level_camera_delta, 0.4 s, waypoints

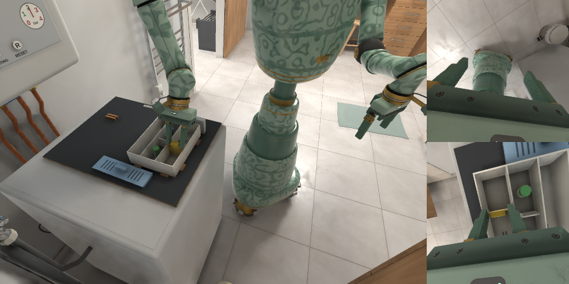R -125 524 514, -14 93 -35, -93 0 36, 38. L 526 498 546, 0 100 0, -90 0 -44, 110. Base. Camera 608, 0 71 70, 100 0 0

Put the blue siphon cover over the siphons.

R500488500500500500500 L500500500 B500500500
